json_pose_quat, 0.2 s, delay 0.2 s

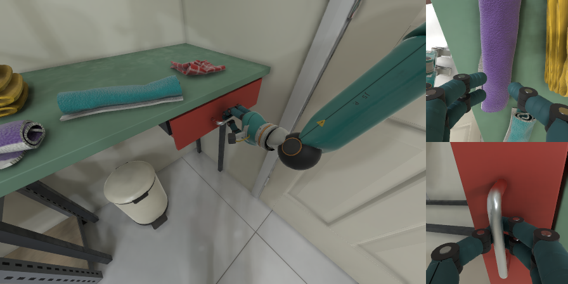R 531 -189 771, 94 21 -26, 25 5 97, 0, tips 0 -3 143, 12 2 144, -12 3 146. L 421 317 998, 10 1 -99, 98 17 10, 25, tips 0 22 145, 12 -20 146, -12 -20 147. Base. Head -18 45. Camera 186 -25 1039, 67 -22 -71, -31 -95 0
{"right": {"position": [0.531, -0.189, 0.771], "rotation": [0.382, 0.497, 0.617, 0.475], "gripper": 0.000, "thumb": [0.000, -0.003, 0.143], "index": [0.012, 0.002, 0.144], "middle": [-0.012, 0.003, 0.146]}, "left": {"position": [0.421, 0.317, 0.998], "rotation": [0.033, 0.643, 0.764, 0.038], "gripper": 0.025, "thumb": [0.000, 0.022, 0.145], "index": [0.012, -0.020, 0.146], "middle": [-0.012, -0.020, 0.147]}, "base": [0.000, 0.000, 0.000], "head": [-0.316, 0.785]}

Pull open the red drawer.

{"right": {"position": [0.497, -0.205, 0.772], "rotation": [0.385, 0.502, 0.614, 0.472], "thumb": [0.000, 0.012, 0.134], "index": [0.012, -0.008, 0.139], "middle": [-0.012, -0.010, 0.139]}, "left": {"position": [0.420, 0.317, 0.998], "gripper": 0.024, "thumb": [0.000, 0.021, 0.145], "middle": [-0.012, -0.021, 0.146]}}
